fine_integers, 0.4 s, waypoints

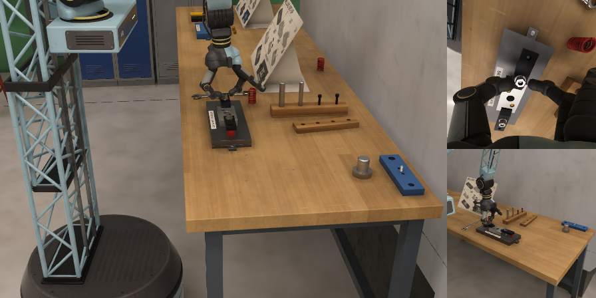R 482 37 76, 6 3 -100, 92 40 7, 24, tips 0 -25 158, 30 124 157, 0 22 160, -30 123 159. Base. Camera 517 -1674 775, -2 88 -47, 100 2 -1
48217,3726,7610,17013,25947,864,2360,0,-2470,15805,3034,12446,15726,0,2220,16012,-3034,12264,15886,0,0,0

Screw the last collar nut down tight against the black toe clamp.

48178,3747,7531,9575,29736,1010,1242,0,-1970,15805,3034,12414,15771,0,1561,16014,-3034,12464,15687,0,0,0
